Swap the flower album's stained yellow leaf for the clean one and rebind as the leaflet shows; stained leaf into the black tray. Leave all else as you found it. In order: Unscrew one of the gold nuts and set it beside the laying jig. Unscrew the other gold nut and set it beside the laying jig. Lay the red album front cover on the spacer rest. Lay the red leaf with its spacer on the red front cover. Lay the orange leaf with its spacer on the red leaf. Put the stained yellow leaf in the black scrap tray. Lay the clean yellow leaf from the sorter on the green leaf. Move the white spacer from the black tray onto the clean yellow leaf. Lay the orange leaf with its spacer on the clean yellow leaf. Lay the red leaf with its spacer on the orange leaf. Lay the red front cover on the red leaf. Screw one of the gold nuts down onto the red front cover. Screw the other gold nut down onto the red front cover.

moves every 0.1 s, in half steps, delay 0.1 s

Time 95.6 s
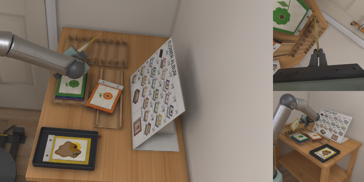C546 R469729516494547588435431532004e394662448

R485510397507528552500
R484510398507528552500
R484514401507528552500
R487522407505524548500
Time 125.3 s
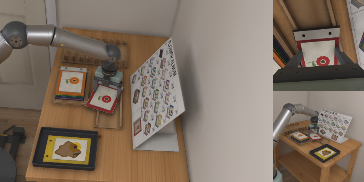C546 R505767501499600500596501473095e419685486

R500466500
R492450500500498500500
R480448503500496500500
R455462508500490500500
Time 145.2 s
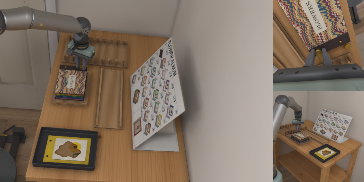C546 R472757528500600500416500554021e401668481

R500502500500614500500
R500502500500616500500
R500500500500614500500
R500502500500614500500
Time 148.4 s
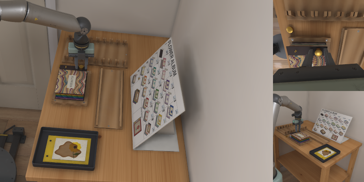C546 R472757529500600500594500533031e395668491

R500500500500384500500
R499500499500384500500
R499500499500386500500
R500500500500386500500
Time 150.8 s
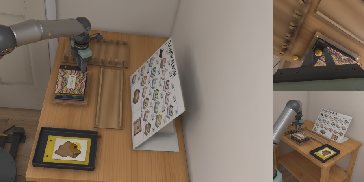C546 R472757528500600500566500424031e414674464

hold
R500500500500500500500
hold
R500500500500500500469
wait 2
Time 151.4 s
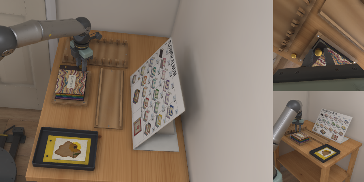C546 R472757528500600500567500425021e414674464

hold
R500500500500508500500
R500500500500548500500
R500500500500592500500
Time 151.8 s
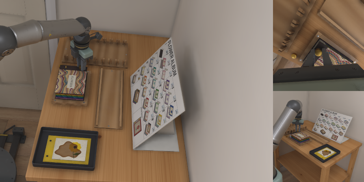C546 R472757528500600500561500421021e413674465

R500500500500612500500
R500500500500614500500
R500500500500614500500
R500500500500614500500
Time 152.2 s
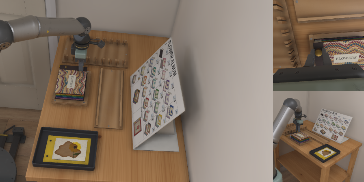C546 R472757528500600500493500400021e410672469

R500500500500614500500
R500500500500614500500
R500500500500614500500
R500500500500616500500
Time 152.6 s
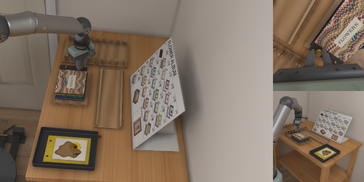C546 R472757528500600500413500450021e405669475

R500500500500616500500
R500500500500614500500
R500500500500614500500
R500500500500614500500
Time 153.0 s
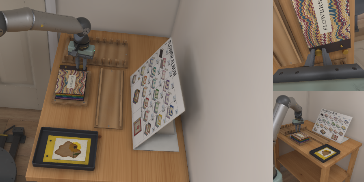C546 R472757528500600500403500524021e403668478

R500500500500614500500
R500500500500614500500
R500500500500616500500
R500500500500616500500
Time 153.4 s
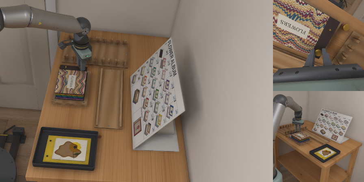C546 R472757528500600500456500590021e400668483

R500500500500614500500
R500500500500614500500
R500500500500614500500
R500500500500614500500
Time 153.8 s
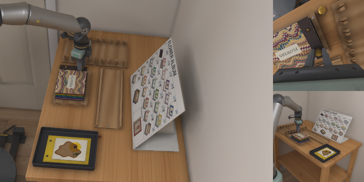C546 R472757528500600500541500591021e397668487

R500500500500614500500
R500500500500614500500
R500500500500614500500
R500500500500614500500
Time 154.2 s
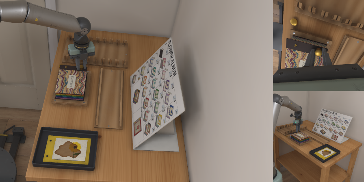C546 R472757528500600500599500517021e395668493

R500500500500616500500
R500500500500616500500
R500500500500614500500
R500500500500606500500
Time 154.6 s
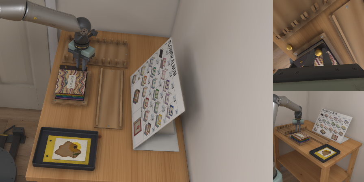C546 R472757528500600500583500444021e393669497

R500500500500566500500
R500500500500524500500
hold
hold
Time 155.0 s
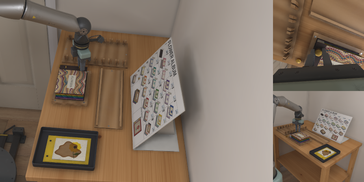C546 R472757528500600500544500410021e391670500

R500500500500498500510
hold
hold
hold
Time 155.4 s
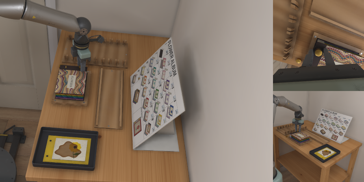C546 R472757528500600500545500410031e391670500

R500500500500492500500
R500500500500452500500
R500500500500410500500
R500500500500390500500
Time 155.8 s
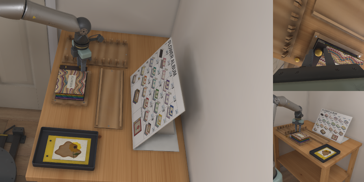C546 R472757528500600500558500419031e392669499

R500500500500386500500
R500500500500384500500
R500500500500384500500
R500500500500386500500
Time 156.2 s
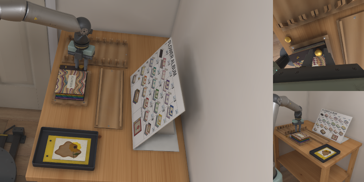C546 R472757528500600500600500490031e394668494

R500500500500386500500
R500500500500386500500
R500500500500386500500
R500500500500386500500
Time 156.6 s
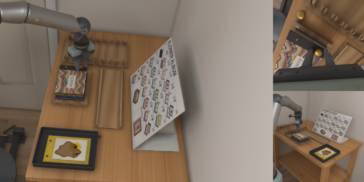C546 R472757528501600500571500570031e396668489

R500500500500386500500
R500500500499386501500
R500500500499384501500
R500500500500384500500
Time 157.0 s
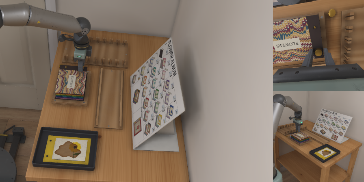C546 R472757528500600500492500600031e399668484

R500500500500386500500
R500500500500386500500
R500500500500386500500
R499500499500386500500
